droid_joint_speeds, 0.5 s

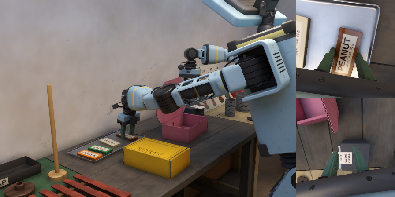R joints 103 41 -81 83 91 -91 -52, 558 -240 181, -4 13 -99, 100 7 -3, 33. L joints 86 13 -68 43 60 -74 20, 671 186 19, 17 -2 -99, -13 -99 0, 47. Torso joints 459. Base. Camera -307 1321 572, 58 -78 -24, -81 -59 -2

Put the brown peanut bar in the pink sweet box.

[0.00, 0.00, 0.00, 0.00, 0.00, 0.00, 0.00, 0.70, 0.20, 0.27, -0.01, 0.55, 0.14, -0.36, 0.25, 0.59, 0.000, 0.000, 0.000, 0.000]
